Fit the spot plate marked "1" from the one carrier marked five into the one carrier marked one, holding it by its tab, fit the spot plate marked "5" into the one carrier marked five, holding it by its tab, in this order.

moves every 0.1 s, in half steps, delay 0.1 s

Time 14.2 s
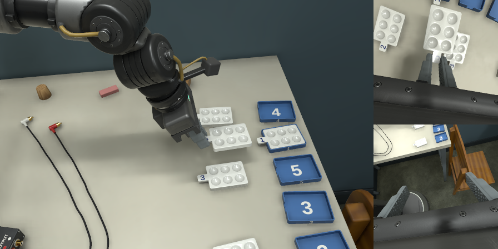C546 R536566202498568573600497505110e512539099 L503627357538592505513500401014e417551363

L603498463501504498500
L590506469501504498500e591510486
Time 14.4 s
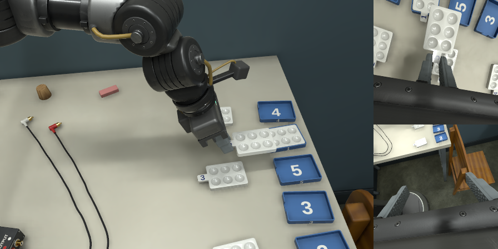C546 R536566202498568573600497505110e512539099 L513627354538593504511499401014e428553362

L576514472501504498500e576508484
L555526480e556510486
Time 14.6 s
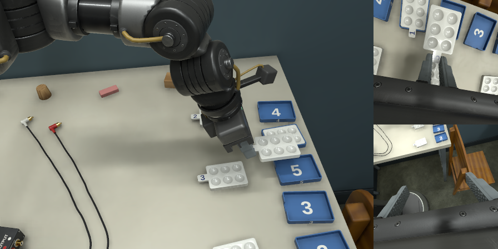C546 R536566202498568573600497505110e512539099 L523627350538592503510500400014e438554361

L536534487e537510490
L518530495e515510495
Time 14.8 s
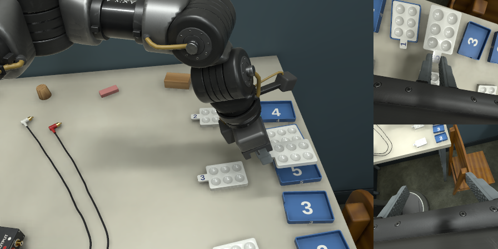C546 R536566202498568573600497505110e512539098 L530630348538592503509500400014e445555359

L507522497
L500512500
